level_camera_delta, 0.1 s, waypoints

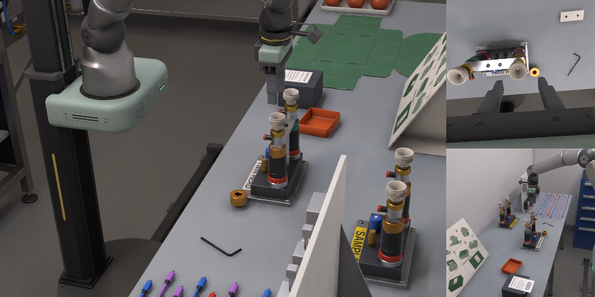R 89 717 1477, 0 100 0, -31 0 -95, 54. Base. Camera 999, -2 50 87, 100 4 0

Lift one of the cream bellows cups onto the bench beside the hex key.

R510509503500500500500 B500500500
